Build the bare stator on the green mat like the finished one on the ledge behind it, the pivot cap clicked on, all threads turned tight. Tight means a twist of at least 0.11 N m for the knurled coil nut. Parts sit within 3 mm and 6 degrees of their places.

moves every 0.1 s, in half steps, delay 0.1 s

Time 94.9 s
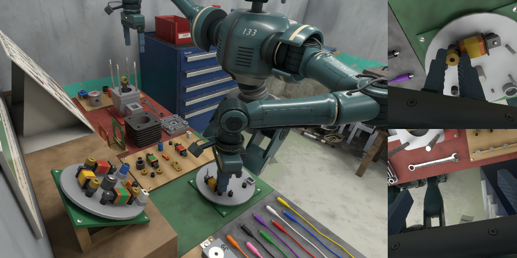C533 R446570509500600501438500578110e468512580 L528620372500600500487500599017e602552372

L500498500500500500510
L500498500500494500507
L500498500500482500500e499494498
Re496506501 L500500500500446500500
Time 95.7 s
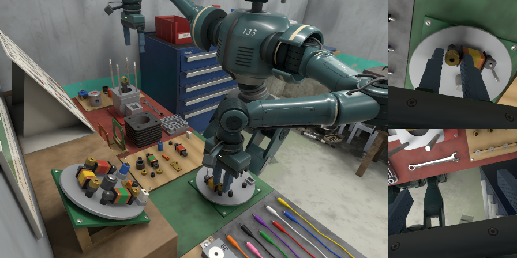C533 R446570509500600501438500578110e468512581 L528620372500600500426500567024e602552372

L500500500502390499500
L500500500500390500500
L500500500500390500500
L500500500500390500500e502496499
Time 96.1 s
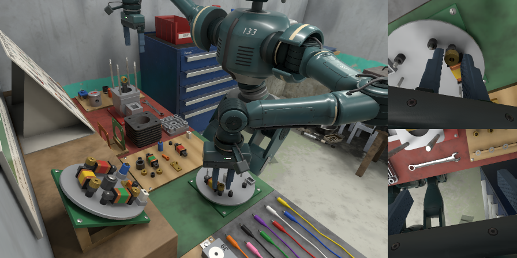C533 R446570509500600501438500578110e467512581 L528620372500600500401500490024e602552372

L502500499500390500500
L500500500500390500500
L500500500500388500500
L500500500500388500500
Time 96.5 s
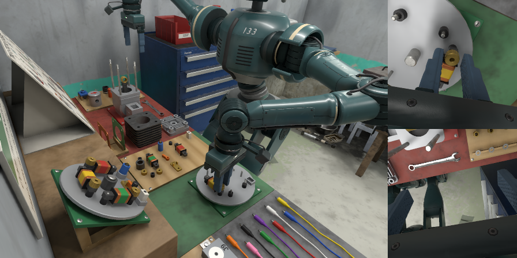C533 R446570509500600501438500578110e467512581 L528620372500600500441500419024e602552372

L500500500500390500500e501496497
L500500500500390500500
L498498501500390500500
L500500500502390499500
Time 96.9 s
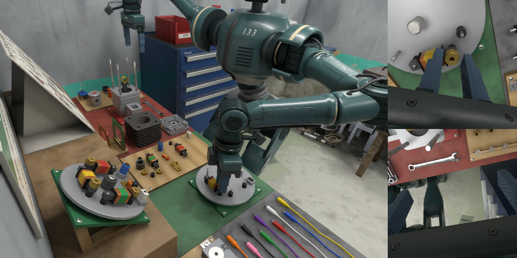C533 R446570509500600501438500578110e468512581 L528620372500600500531500405024e602552372

L500500500500390500500
L500500500500390500500e502496499
L500500500500390500500
L500500500500390500500
